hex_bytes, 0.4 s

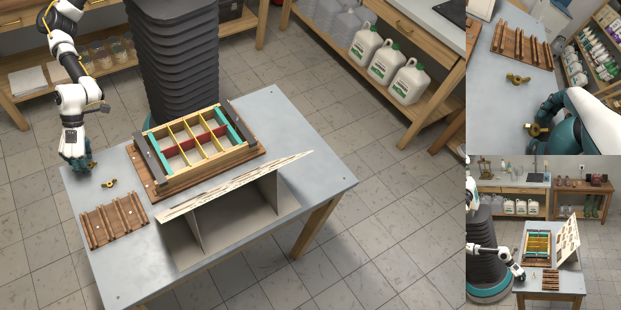R -438 942 596, 0 100 0, 0 0 -100, 34, tips 15 22 124, 24 71 125, 6 71 125, -10 40 66, -21 39 59. Base. Camera 970, 3 83 56, 100 -4 0

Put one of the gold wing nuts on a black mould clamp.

7FF80187A800800800A5D800800800800800800800800800800800800800800800800800800
